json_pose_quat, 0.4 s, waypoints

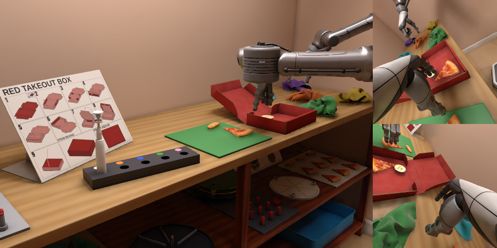R 583 -406 1033, 0 0 -100, 84 54 0, 46, tips 12 8 133, 16 94 135, 7 47 80, -11 43 71. L 588 13 995, 0 -2 -100, 5 100 -2, 91, tips 10 2 134, 25 -105 136, 7 -105 135, -11 -105 131. Base. Camera 23 1378 1360, 54 -79 -30, -82 -57 0
{"right": {"position": [0.583, -0.406, 1.033], "rotation": [0.000, 0.481, 0.877, -0.001], "gripper": 0.046, "thumb": [0.012, 0.008, 0.133], "index": [0.016, 0.094, 0.135], "middle": [0.007, 0.047, 0.080], "ring": [-0.011, 0.043, 0.071]}, "left": {"position": [0.588, 0.013, 0.995], "rotation": [0.002, 0.025, 1.000, -0.010], "gripper": 0.091, "thumb": [0.010, 0.002, 0.134], "index": [0.025, -0.105, 0.136], "middle": [0.007, -0.105, 0.135], "ring": [-0.011, -0.105, 0.131]}, "base": [0.000, 0.000, 0.000]}

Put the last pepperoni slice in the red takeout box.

{"right": {"thumb": [0.012, 0.009, 0.133]}, "left": {"position": [0.634, 0.106, 0.974], "rotation": [-0.002, 0.087, 0.996, -0.010], "thumb": [0.009, 0.002, 0.134]}}
